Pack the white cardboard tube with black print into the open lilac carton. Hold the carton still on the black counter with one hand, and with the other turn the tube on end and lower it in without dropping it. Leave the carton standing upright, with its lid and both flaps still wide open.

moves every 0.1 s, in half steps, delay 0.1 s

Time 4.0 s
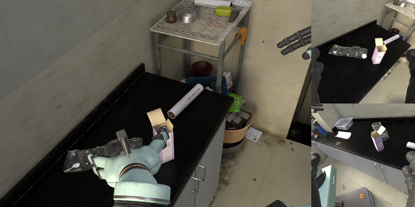C542 R604649464415547476497542591152t500408677i515590678m485590678e690596399 L474647366481549585594484530152t500592677i515409678m485409678e557619252

hold
R493510498t500504500i500497500m500497500 L501506510t500496500i500504500m500504500
R480526496t500507500i500493500m500493500 L504514526t500493500i500508500m500508500
R463546495502498501500t500509500i500490500m500490500 L507524550498502501500t500490500i500510500m500510500
R448566493505496503500t500510500i500490500m500490500 L509532570496506501500t500490500i500510500m500510500
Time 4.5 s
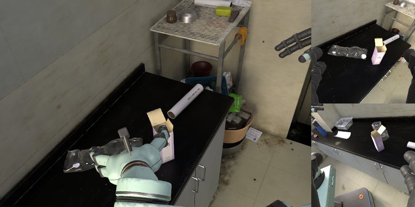C542 R602652463415547475497542591148t500414677i515584679m485584679e690596399 L475649370481549585594484530148t500586677i515416678m485416678e556618253

R438578490508492506500t500509500i500490500m500490500 L509540585496508501500t500491500i500510500m500510500
R433584487511490507500t500507499i500490499m500490499 L509542591495512504500t500493500i500510500m500510500
R431586488512490507500t500506499i500490499m500490499 L510544595491516505500t500494500i500510500m500510500
R431586488512490507500t500506500i500490500m500490500 L510544595489518505500t500494500i500510500m500510500
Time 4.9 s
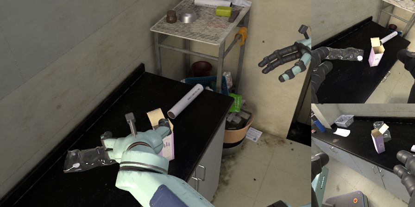C542 R588669461415545473489535593123t500425677i515571678m485571678e685599407 L477657388487552584596487523123t500575677i515429678m485429678e545612260

R433586487513488509500t500507500i500490500m500490500 L509542598489520505500t500493500i500511500m500511500
R433586487513488509500t500508500i500490500m500490500 L509542596490520507500t500493500i500511500m500511500
R434586489514490506500t500508500i500495500m500495500 L509542596492520507500t500492500i500511500m500511500
R432586490512490507500t500509500i500496500m500496500 L510544595491520505500t500492500i500511500m500511500
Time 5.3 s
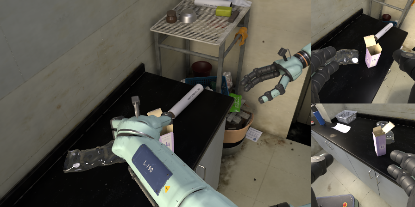C542 R574688458415542469479526594102t500434677i515559678m485559678e678606420 L479667409497559581599492510102t500566677i515442678m485442678e527604276

R434584489512490507500t500499500i500499500m500499500 L509542591489518505500t500492500i500505500m500505500
R438580490512490507500t500499500i500495500m500495500 L510540587489518505500t500491500i500505500m500505500
R445572490512490507500t500499500i500499500m500499500 L510536579491516505500t500491500e483470614
R451564492511492507500t500505500 L509534569493514504500t500502500i500501500m500501500e501470613
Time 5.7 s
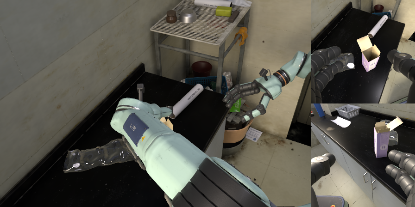C542 R560705456415541466470516594096t500436677i515555678m485555678e669617433 L482676428506565576600496496083t500556677i515450678m485450678e515599298

R456558493508494506500t500504500i500499500m500499500 L507534563493512504500t500499499i500504499m500504499e509474610
R458554492507494504500t500502500i500501500m500501500 L508530560493512504500t500498500i500501500m500501500
R458552492507494504500t500503500 L507528556495512504500t500496500
R458552494507494504500t500502500 L509530556495512504500t500500499e528490613
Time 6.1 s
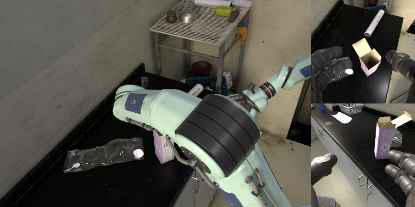C542 R550718454416540463464509593093t500440677i515555678m485555678e662628441 L483683441511569571599498486078t500553677i515453678m485453678e517593323

R460552493507494504500t500502500 L509532558495512504500t500498500i500502500m500502500e516502600
R453558489507494504500 L510540566493514504500i500499500m500499500e510512608
R446566489507494504500 L513546576491516505500t500497500i500501500m500501500
R451562492 L515550583489518505500t500498500i500499500m500499500
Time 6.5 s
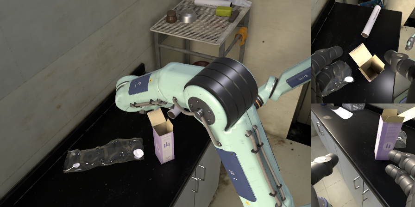C542 R540730452417539461459503591091t500442677i515556678m485556678e655639447 L485691454516573566597500477076t500551677i515453678m485453678e522592347

R464546492502500501500 L516554585489520505500
R480526496502500501500 L518556586491520505500
R494512500 L520558586491520505500
L520560584490518507500
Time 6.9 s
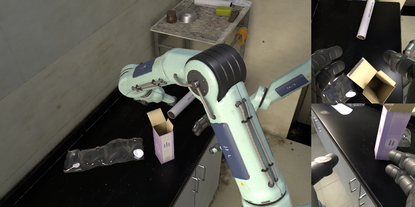C542 R533739451417539461457500590091t500442677i515556678m485556678e648649450 L489703473523579557593501462075t500550677i515452678m485452678e524601373

R500498500 L519562582490518507500
L521562581491520505500
L522564579491520505500
L524568576491518505500e511584582
